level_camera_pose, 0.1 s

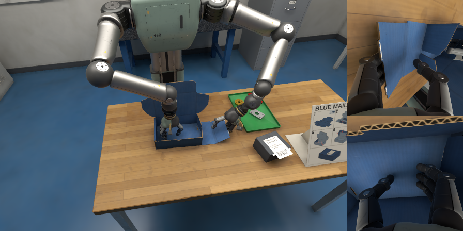R -50 848 668, -1 100 0, -100 -1 -8, 49, tips 0 -34 145, 23 33 147, 0 33 147, -23 33 147. L 205 834 689, -64 77 -5, -77 -64 -6, 35, tips 0 27 145, 23 -26 146, 0 -26 146, -23 -26 147. Base. Camera 869, -3 72 69, 100 4 0
R488712417499600500400499492049t500500500i500500500m500500500r500500500 L551708422436577495423436494035t500500500i500500500m500500500r500500500 B500500500

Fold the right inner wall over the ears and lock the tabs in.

R488715417500600500400500492058t500492501i500502500m500501500r500500501 L547706421436577495423436494035
